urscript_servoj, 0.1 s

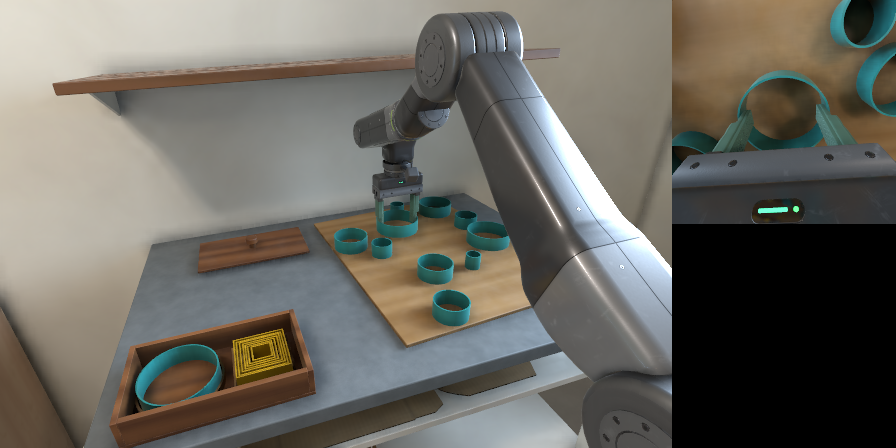R joints 0 60 47 0 73 0, 739 -61 40, 0 0 -100, -1 100 0, 77. Torso joints 437. Base. Camera -43 304 437, 88 -23 -42, -28 -96 -5
servoj([-0.0075, 1.0454, 0.8195, -0.0036, 1.2795, -0.0034])
rq_move(77)
set_torso([0.437])
set_base([0.000, 0.000, 0.0000])

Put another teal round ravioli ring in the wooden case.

servoj([-0.0136, 1.0107, 0.8108, -0.0037, 1.3234, 0.0026])
rq_move(72)
